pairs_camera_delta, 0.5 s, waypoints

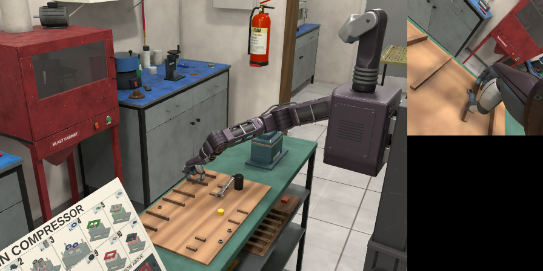R -37 170 1521, 1 92 39, -86 -19 47, 13, tips 14 21 90, 14 57 91, 5 36 63, -8 34 56, -17 33 50. Base. Camera 775, 0 -92 -39

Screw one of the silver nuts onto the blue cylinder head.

position x=+1 y=+16 z=+7 rotation rx=+0.0 ry=+0.0 rz=+0.1 grip=-1 thumb thumb_x=+0 thumb_y=+2 thumb_z=+0 index index_x=+0 index_y=-2 index_z=+0 middle middle_x=+0 middle_y=-1 middle_z=+0 ring ring_x=+0 ring_y=+0 ring_z=+0 little little_x=+0 little_y=+0 little_z=+0 | base forward=+0 left=+0 turn_left=+0.0
